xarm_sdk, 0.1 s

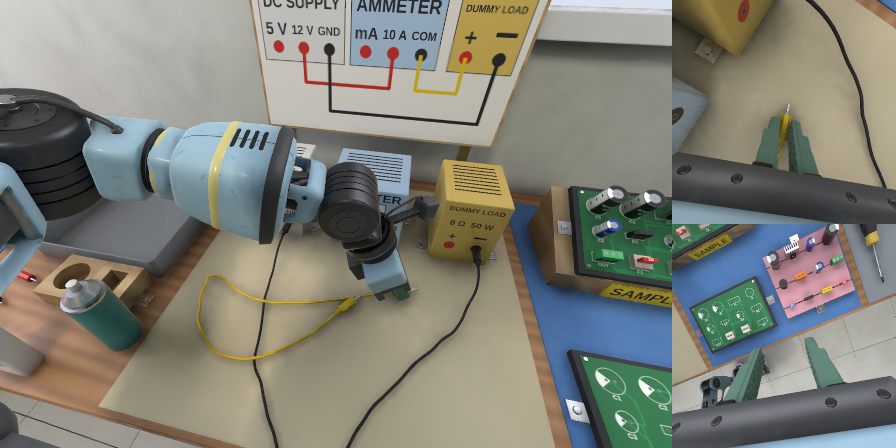R 303 -510 1065, 25 -4 -97, -15 -99 0, 49. L 517 -13 817, 15 -40 -90, -94 -35 0, 12. Base. Head 14 44. Camera 219 20 1232, 70 17 -69, 24 -97 0
right.set_servo_cartesian([303.1, -510.1, 1065.1, 180.0, -14.5, -8.8])
right.set_gripper_position(378)
left.set_servo_cartesian([517.2, -12.9, 817.2, 180.0, -25.4, -69.7])
left.set_gripper_position(90)
base.move(0.0, 0.0, 0.0)
head.move(14.0, 44.0)

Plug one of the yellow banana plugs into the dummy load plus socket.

right.set_servo_cartesian([303.7, -510.0, 1065.2, 180.0, -14.5, -8.8])
left.set_servo_cartesian([517.9, -11.7, 817.2, 180.1, -25.1, -69.7])
left.set_gripper_position(3)
base.move(0.0, 0.3, 0.0)
